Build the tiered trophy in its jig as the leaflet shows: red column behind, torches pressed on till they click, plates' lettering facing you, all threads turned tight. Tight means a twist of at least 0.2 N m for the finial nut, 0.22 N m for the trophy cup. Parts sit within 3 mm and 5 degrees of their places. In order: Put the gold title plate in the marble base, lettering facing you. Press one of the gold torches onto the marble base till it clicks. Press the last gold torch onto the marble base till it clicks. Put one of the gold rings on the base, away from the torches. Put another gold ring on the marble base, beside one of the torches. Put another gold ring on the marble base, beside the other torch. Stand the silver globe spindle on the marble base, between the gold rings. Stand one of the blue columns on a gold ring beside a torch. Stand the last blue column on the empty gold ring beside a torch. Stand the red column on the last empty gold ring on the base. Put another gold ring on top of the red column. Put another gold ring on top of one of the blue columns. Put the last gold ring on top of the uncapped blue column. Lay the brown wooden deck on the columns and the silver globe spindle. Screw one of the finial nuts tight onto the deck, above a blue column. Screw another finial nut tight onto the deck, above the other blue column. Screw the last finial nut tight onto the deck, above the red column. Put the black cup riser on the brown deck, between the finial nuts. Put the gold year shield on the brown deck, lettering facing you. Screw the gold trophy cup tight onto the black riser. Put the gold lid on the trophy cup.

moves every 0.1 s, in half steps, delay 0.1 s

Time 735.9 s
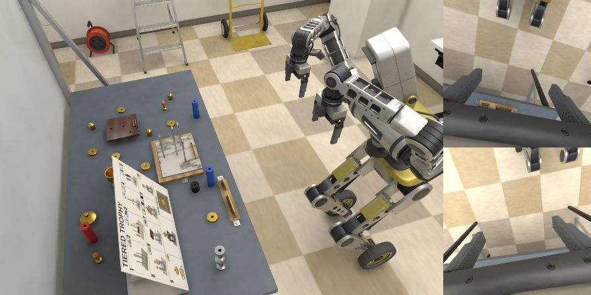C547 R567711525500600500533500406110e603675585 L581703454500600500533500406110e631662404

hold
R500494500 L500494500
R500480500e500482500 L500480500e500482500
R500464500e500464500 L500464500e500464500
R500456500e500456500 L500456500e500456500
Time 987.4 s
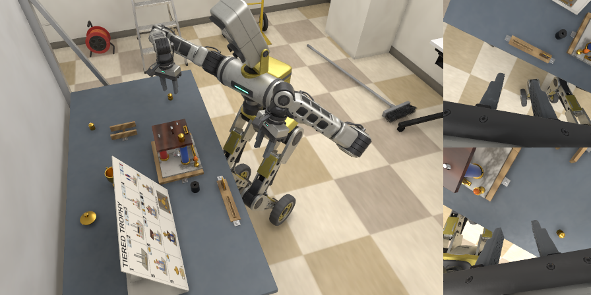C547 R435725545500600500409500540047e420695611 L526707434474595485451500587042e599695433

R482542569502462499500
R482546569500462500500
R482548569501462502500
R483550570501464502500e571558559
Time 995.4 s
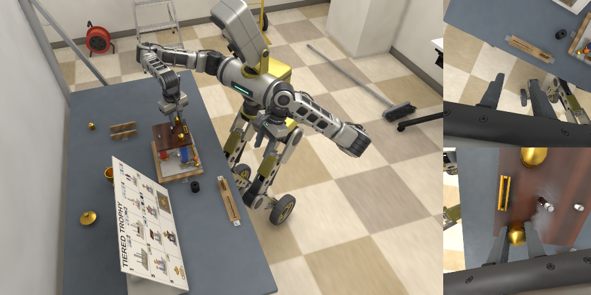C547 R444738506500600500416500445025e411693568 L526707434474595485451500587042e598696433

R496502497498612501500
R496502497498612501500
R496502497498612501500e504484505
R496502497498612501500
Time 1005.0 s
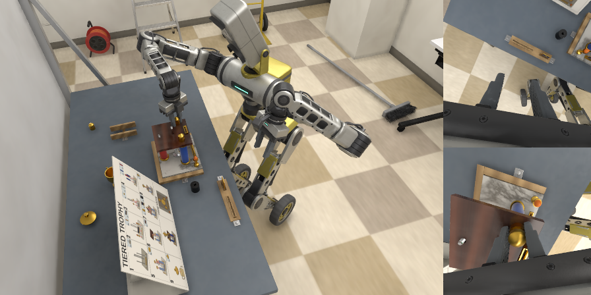C547 R444738506500600500569500573034e414682571 L526707434474595485451500587042e599696433

hold
R500500500500498500500
R500500500500464500500
R500500500500422500500e497506499
R500500500500400500500
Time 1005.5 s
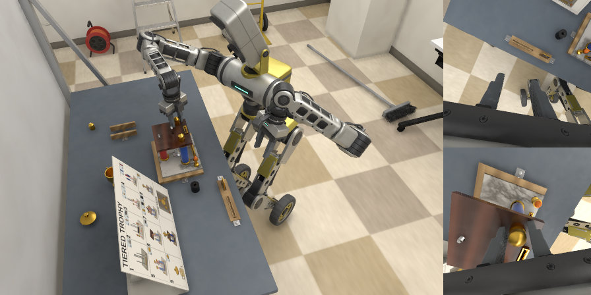C547 R444738506500600500553500585034e414682571 L526707434474595485451500587042e599695433

R500500500500392500500
R500500500500390500500
R500500500500390500500
R500500500500390500500e496512497
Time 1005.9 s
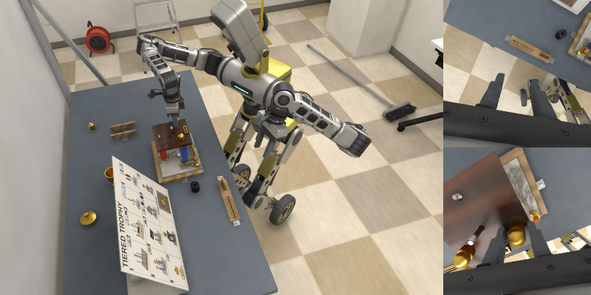C547 R444738506500600500485500599034e413686571 L526707434474595485451500587042e599695433

R500500500500390500500
R500500500501390502500
R500502500500390500500
R500500500500390500500e496512497
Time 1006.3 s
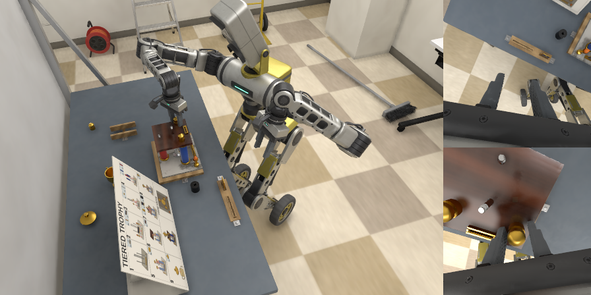C547 R444738506499600500412500547034e412690570 L526707434474595485451500587042e599696433

R500500500500390500500
R500500500500390500500
R500502500500390500500
R500500500500390500500e498510496
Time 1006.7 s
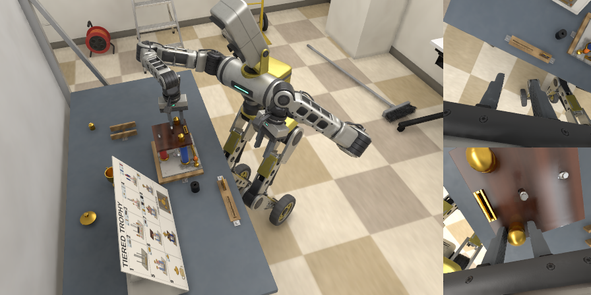C547 R444738506500600500406500466034e411693569 L526707434474595485451500587042e599695433

R500500500500390500500
R500500500500390500500
R500500500501390502500
R500500500501388502500e498508496
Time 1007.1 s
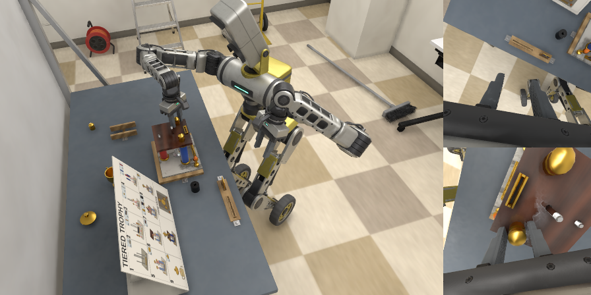C547 R444738506500600500462500407034e410696568 L526707434474595485451500587042e599695433

R500500500500388500500
R500500500502390499500
R500500500502390499500
R500500500500390500500e499510498
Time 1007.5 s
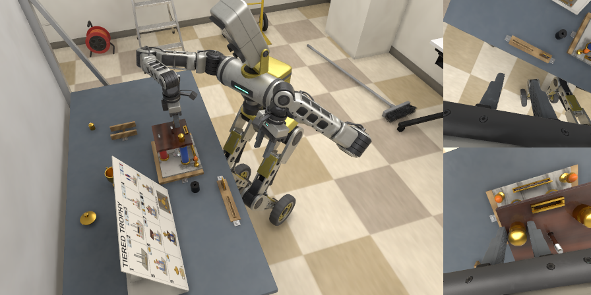C547 R444738506500600500544500410034e410699567 L526707434474595485451500587042e599695433

R500500500500390500500
R500500500501390502500
R499500498500390500500
R500500500500392500500e499508498
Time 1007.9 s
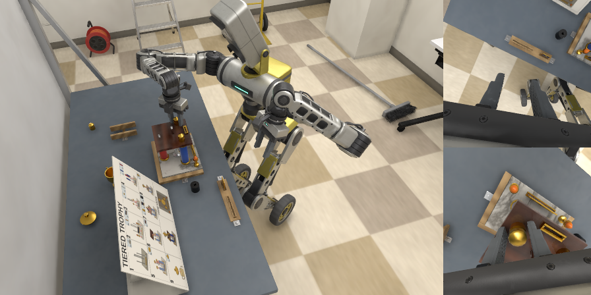C547 R444738506499600500596501472034e410702566 L526707434474595485451500587042e599696433

R500500500500398500500
R500500500501432502500
R500500500500474500500
R500500500500494500500
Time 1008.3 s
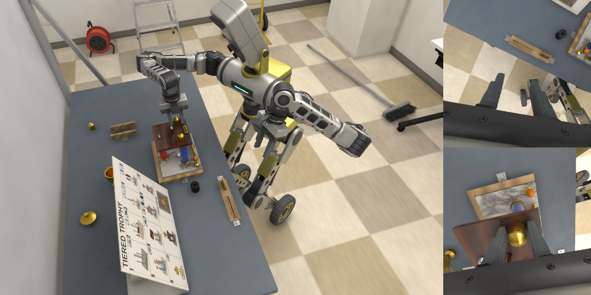C547 R444738506499600500595501532034e410703566 L526707434474595485451500587042e599695433

R500500500500500500466
hold
hold
hold
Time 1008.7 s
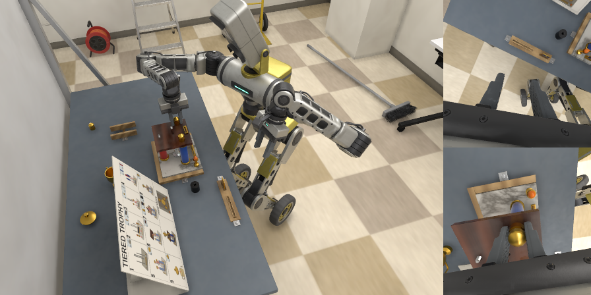C547 R444738506500600500594500533025e410703566 L526707434474595485451500587042e599695433

R500500500500504500500
R500500500500536500500
R500500500500576500500
R499500498500600500500e501484506
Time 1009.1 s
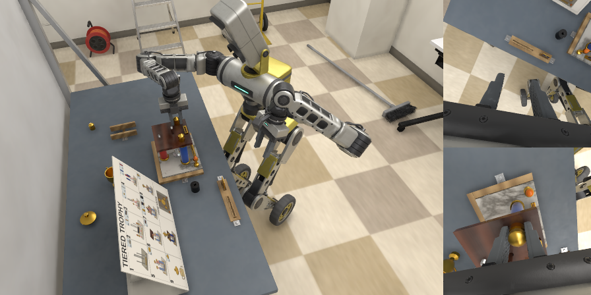C547 R444738506500600500600500505025e410702566 L526707434474595485451500587042e599695433

R497500499500608500500
R497500499500610500500
R497500499498610501500
R497500499498610501500
